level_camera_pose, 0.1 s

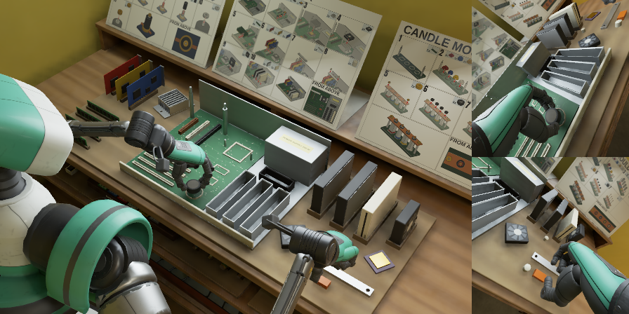R 186 964 706, 1 100 0, 61 0 79, 14, tips 17 27 107, 17 67 107, 6 44 74, -10 40 66, -22 39 60. L -102 970 959, 0 100 0, -93 1 -37, 29, tips 14 -25 124, 23 -69 125, 6 -70 125, -10 -43 56, -22 -42 51. Base. Camera 1026, 0 68 74, 100 0 0
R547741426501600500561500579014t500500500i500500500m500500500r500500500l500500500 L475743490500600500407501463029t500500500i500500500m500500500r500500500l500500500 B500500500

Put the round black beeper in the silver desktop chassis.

Ri499500501r500500499 L475744489500600502407501463014t500491498i499504499m500505499
